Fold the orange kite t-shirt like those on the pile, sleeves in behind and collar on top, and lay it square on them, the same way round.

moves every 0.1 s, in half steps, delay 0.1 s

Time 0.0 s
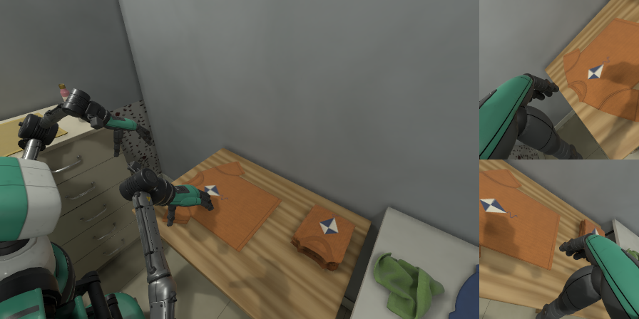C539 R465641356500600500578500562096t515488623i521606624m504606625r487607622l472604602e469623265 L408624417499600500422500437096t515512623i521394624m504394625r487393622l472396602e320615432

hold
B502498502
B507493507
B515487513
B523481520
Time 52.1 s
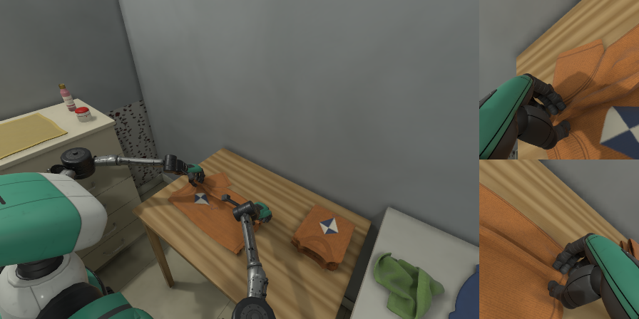C539 R523701392503600504563495577021t515530624i521566625m504567625r487567622l473569610e507648285 L454701449504600504437505423019t515469623i521435625m504434625r487436622l472434609e353642416

Rt500497501m500498500r500498500l500498500 Lt500503501i500501500m500501500r500499500l500498500
Rt500502500m499500500r500495500l500495500 Lt500496500i500503500r500505500l500505500
Rt501511497i500496499m500498499 Lt501490498i500505499m500502500
Rt502518495i500492498m500496499 Lt501488497i500506498m500503499r500505500
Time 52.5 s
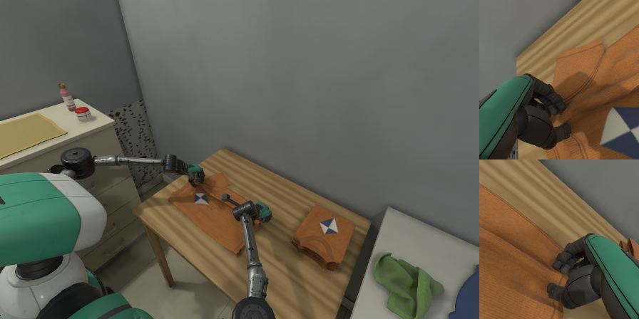C539 R523701392503600504563495577021t515530624i521566625m504566625r487564622l473566610e507648285 L454701449504600504437505423019t515469624i521436625m504435625r487437622l472435609e353642416

Rt501515495 Lt501493498i500504499l500503500
Rt500507498r500499500l500499500 Lt499500500i500501500m500501500r500502500
Rt499499501i500499500r500498500l500498500 Lt499504501i500499501
Rt499496502i500500501l500498500 Lr500502500
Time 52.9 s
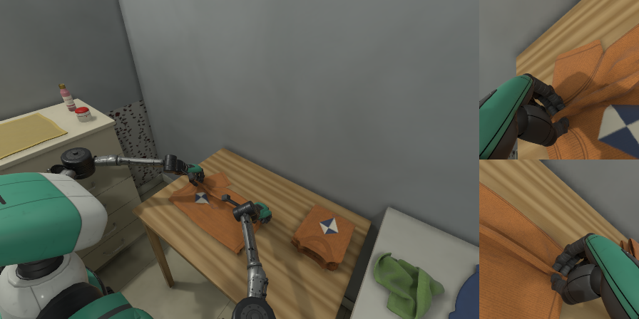C539 R523702392503600504563495577002t516543620i521560624m504562624r487562622l473564610e507649285 L455702449503600504437505423009t516462622i521440624m504437624r487440622l472439609e353642416

Rt499495502i500501501m500500501r500498500l500498500 Lt500503501l500501500
Rt499495502r500498500l500498500 Lt500503501i500499500
Rr500498500l500498500
Rr500498500
Rt500498501l500499500
R500502500501500498500t500498501 L498500499501500498500
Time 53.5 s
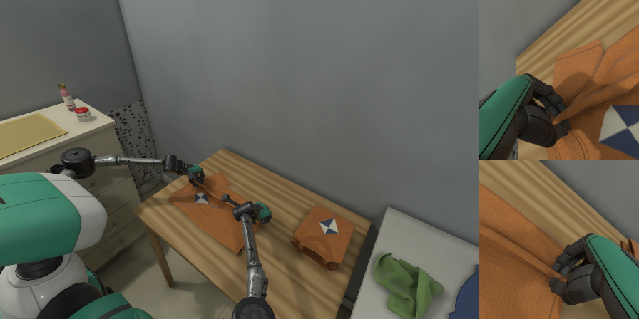C539 R523701392503600504563495577008t515538623i521561625m504562625r487558622l473560609e507648285 L454701449504600504437505423013t515466624i521438625m504437625r487442622l472440609e353642416

R498502499504500497500t500496501i500501500r500502500l500502500 L498500499504500497500t500502501r500498500l500498500
R498502499505500496500t500495501i500501501r500504500l500503500 L498502499506500497500i500499501m500499501r500497499l500497500
R499504497505500496500t500495501r500504500l500504500 L501502498505500496500t500495499i500502500m500501500r500500499l501500500
R499504497505500496500t500497501i500498501m500498501r500501500l500501500 L500502500505500496500t501487496i500506498m500503499r500502500
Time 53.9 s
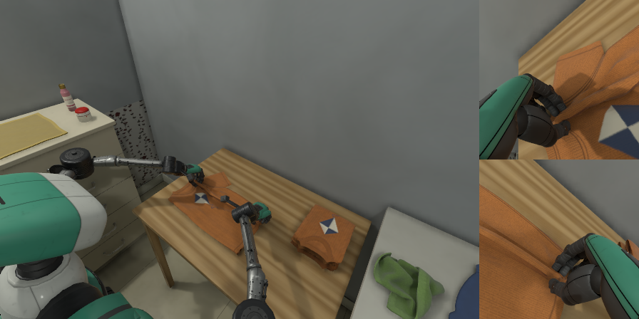C539 R523701392506600507563491577011t515536623i521562625m504562625r487561622l473563609e507649284 L454701449506600507437509423013t515466624i521438625m504437625r487440621l472438609e352642416

R501504498504500497500t500503499i500498499m500499500r500497500l500497500 L500502500t502479492i499511496m500506498l500503500
R500504500503500499500t501510498i500495498m500497499r500496500l500496500 L500500500504500497500t502484494r500502500
Rt501511497i500495498r500496500l500496500 Lt501489496i499507498e496494500
Rt501507498i500497499 L500500500t501491496i500506498
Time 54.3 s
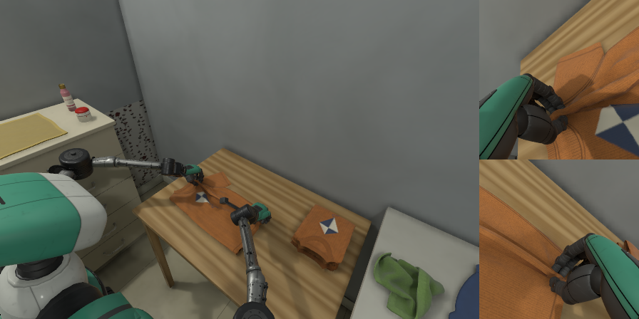C539 R523702392507599510563488577002t516542622i521559624m504560625r487558622l472559610e508649283 L454702449508599510437512423002t516458622i520441624m504440624r487442622l472441609e351642416

Rt500502500i500499500 Lt501493497r500501500l500501500
Rt500505498i500497499 Lt501488495i500508497m500504499r500502500
Rt500507497i500495498m500498499r500499500 Lt502486495i500509498
Rt501513495i499492498m500496499l500499500 Lt503479491i499513496m500506498
Rt502518492i499489496m500494498 Lt503476488i499515494m500507497l500501500
Rt503525487i499485494m500493497 Lt503473486i499517493m500509497r500502500l500502500
Rt503526486i499484494m500492497r500499500
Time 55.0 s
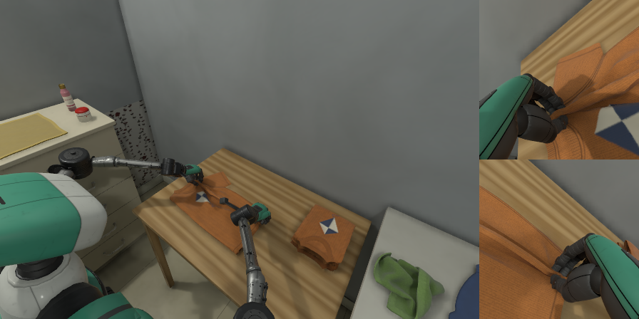C539 R523702392507599510562488577000t516543622i521558625m504559624r487556622l472557610e508649283 L454701449508599510437512423001t516457622i520442625m504441624r487444622l472442609e351642416

Rt504527485i499484493 Lt504472485i499518493
Rt504527485i500483493m501492497l500499500 Li499519492m501509496r500502500l500501500
Rt504528485r500499500 Lt504472484
Li500520492m501509496l500501500
Rm500491496
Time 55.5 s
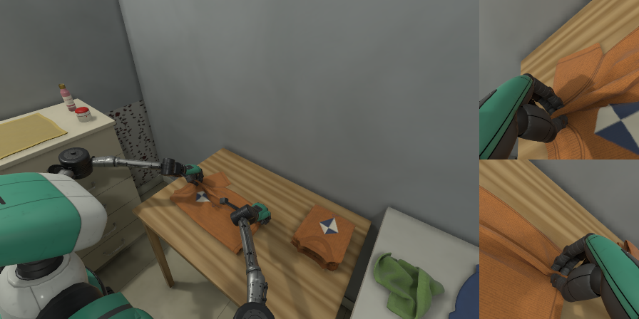C539 R523702392507599510563488577000t516545622i523558625m504558625r487554622l472556609e508649283 L454701449508599510437512423000t515457622i519441625m504442625r487446622l472444609e351642416

Ri497482493l500499500
Rr500499500 Lt504471484m501509496
Ll501501500
Rt504527485i499481492m501491496
hold
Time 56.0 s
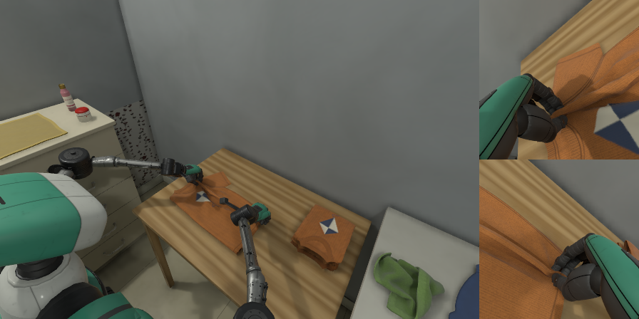C539 R523702392507599510562488577000t515546622i521559625m503557624r487554622l472556609e508649283 L454701449508599510437512423000t515457622i519441625m504442625r487446622l472445609e351642416

hold
Rl500499500
Rt504526485
R500496496 L497496501
R500490491497500501500 L493490501496500503500
R499482490496500503500 L492482498
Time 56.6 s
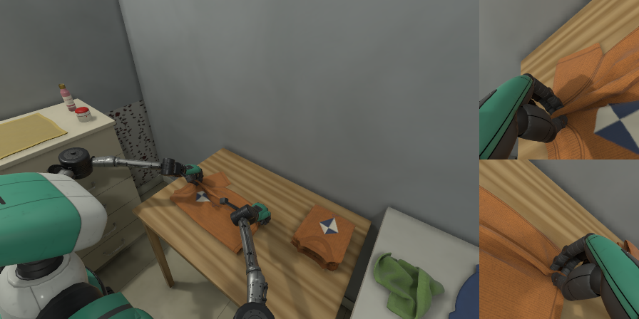C539 R523701391507599509563488577000t516546621i524558625m503557624r487553622l472555609e508649282 L454701449508599509437512423000t515457622i519441625m504442625r487446622l473446609e350641416

R496478491496500503500r500499500 L493478496496498503500r500501500
R492474489495500504500 L493474492495500504500
R491472488493500505500 L492472489493500505500
R489470487492500507500 L489470487492500507500
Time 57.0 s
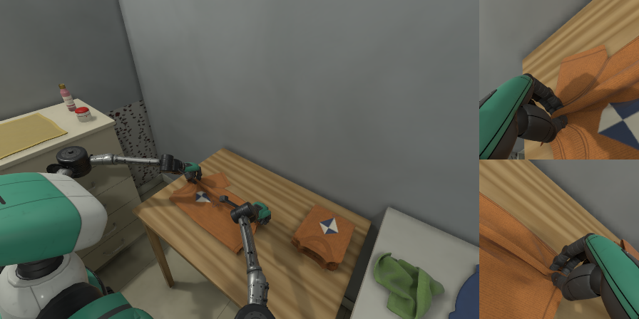C539 R522696389505600506563493577000t516546621i524558625m503557624r487553622l472555609e508647282 L453696448505600506437508423000t515457622i519441625m504442624r487447622l473446609e350639416

R487468486491500509500 L485468485491500509500
R485464482488500509500 L485464482490500510500
R484464480488500509500 L484464480488500509500
R482464479488500509500 L483464477488502509500e497476498
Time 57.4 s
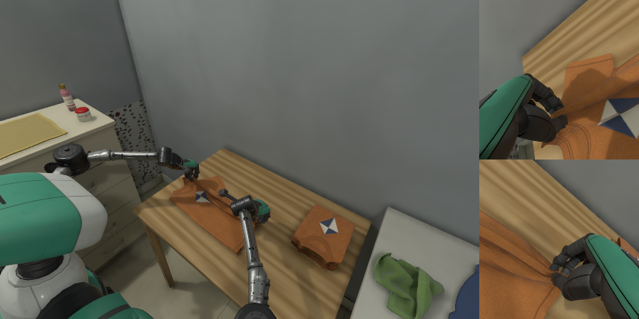C539 R520691386499600500563501578000t516546621i524558625m503557624r487552622l472555609e508645282 L450691445500600500437499422000t515457622i518441625m504442624r487447622l473446609e349637416

R481462476488498509500 L481464476490502510500
R480462475488498509500e500476496 L479462477490500510500
R480462475488500509500 L477462476490500510500
R480464475488500509500 L478462474488500509500
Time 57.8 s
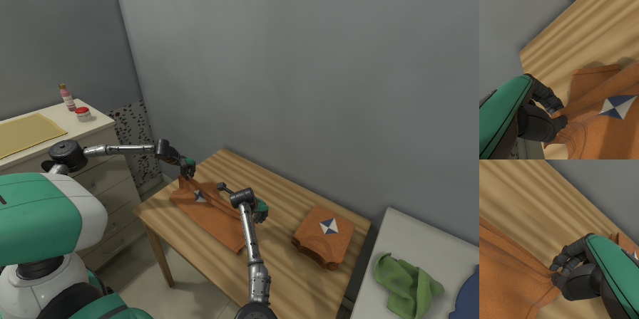C539 R515682380492599490562513577000t516546621i524558625m503557624r487552622l472555609e508639281 L445682439492599490437488423000t515457622i518441625m504442624r487447622l473446609e348632415

R478466474490500510500 L480466475488500509500
R480468475491500509500 L480468475488500509500
R480470475489500508500 L478468474490500510500
R480470475489500508500 L477470476491500509500
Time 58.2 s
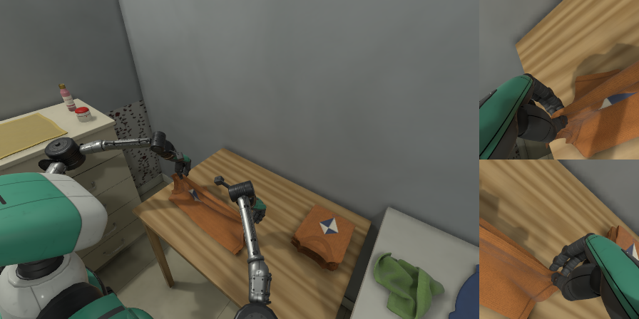C539 R510675374485597483561522576000t516546621i524558625m503557624r487552622l472555609e508637280 L441675433486597482439477424000t515457622i518441625m504442624r487447622l473446609e347629415

R480472475491500509500 L479474477492500507500
R481476476492500507500 L480478478492500507500
R484480480493500505500 L484482480493500508500
R486486483493500505500 L486486483494500506500
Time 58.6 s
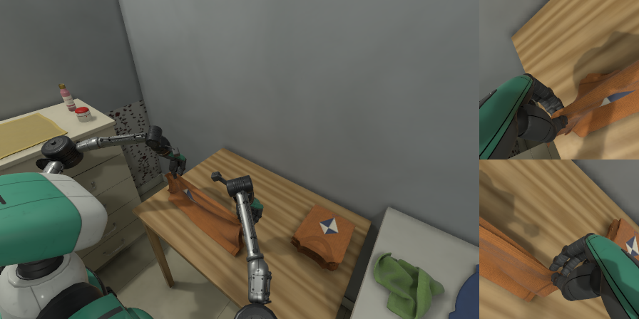C539 R506669369481595477560530574000t516546621i524558625m503557624r487552622l472555609e508635280 L436669428481595476440469426000t515457622i518441625m504442624r487447622l473446609e346627414

R489490487 L489488487495500504500
R493494492496500503500 L493492492
hold
hold
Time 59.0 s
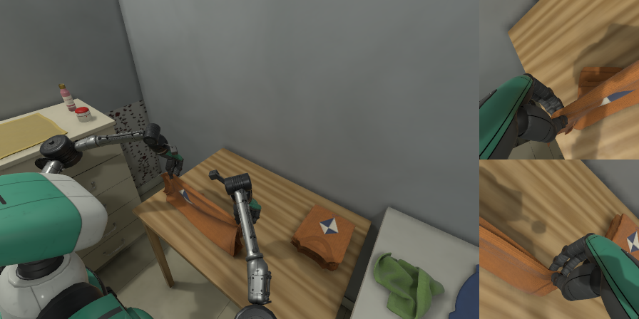C539 R504667367478594474560534573000t516546621i524558625m503557624r487552622l472555609e508635279 L434667425479594474441466427000t515457622i518441625m504443624r487447622l473446609e345627414

L500500500
hold
hold
hold
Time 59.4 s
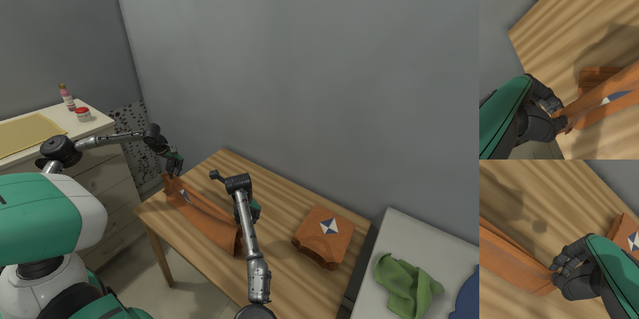C539 R504668367478594473559534573000t516546621i524558625m503557624r487552622l472555609e508635279 L434667425479594474441466427000t515457622i518441625m504443624r487447622l473446609e345627414

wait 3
R497498496499498502500 L497496496496500503500
R496496495495498504500 L494494494493500505500
R495496493493500505500 L493492492492500507500m500509496
R493496492493500505500 L491490491491500509500
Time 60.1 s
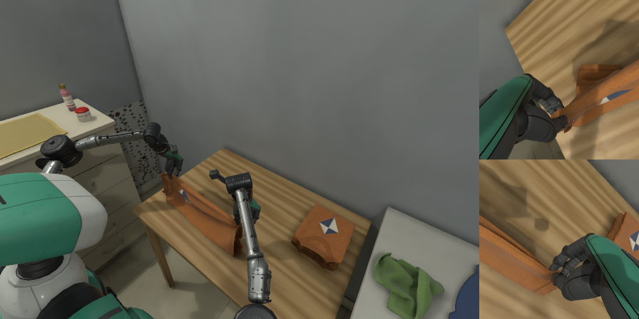C539 R503667366476593470558538572000t516546621i524558625m503557624r487552622l472555609e508634280 L433666424476592470442461428000t515457622i518441625m504443624r487447622l473446609e346627414

R493496492492500507500 L491488488490502510500e508490498
R493494492491500509500 L490488490488502509500e513488498
R493494492492500507500 L491488491488500509500
R493496492492500507500 L491490491490500510500
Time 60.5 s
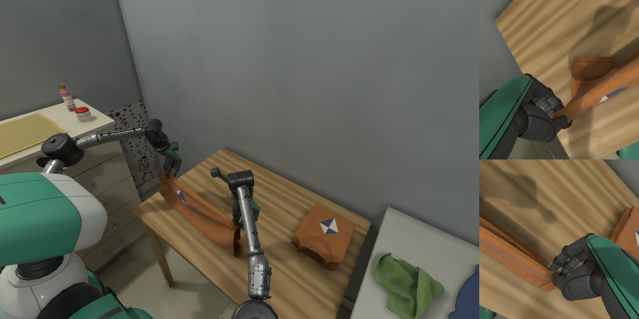C539 R501666364471589465556545569000t516546621i524558625m503557624r487552622l472555609e508634282 L431664421470588462445452432000t515457622i518441625m503443624r487447622l473446609e348625414

R495498493493500505500 L491490491491500509500
R495498493494500506500 L495492493493500505500i501520492
R497498496496500503500 L497496496496500503500
R498498499 L498498499499500502500
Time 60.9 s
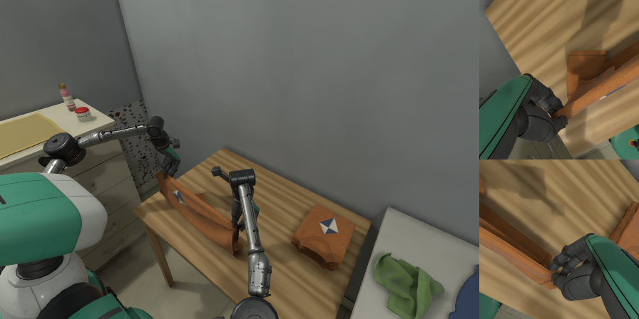C539 R501666362468587462554550567000t516546621i524558625m503557624r487552622l472555609e508634282 L430663420466584458447446435000t515457622i518441625m503443624r487447622l473446609e350624414

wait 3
Lt505470484
hold
hold
Li503521492
R500500500499500502500 L500502500m501509496
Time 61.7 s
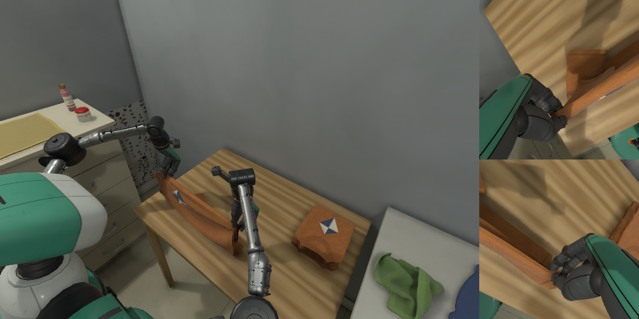C539 R500666362469587461555550567000t516546621i524558625m503557624r487552622l472555609e507634283 L430662420466584458447446435000t515457623i519441626m503443624r487447622l473446609e350624414

R498506499494500506500 L502508501499500502500i500521491r500501499l500501500
R500512500488500509500 L503514504496500503500t502469483m501510496
R506516506491500509500 L507516508496500503500t503469483i497521491r500501500
R511514513495500504500 L512516516496500503500
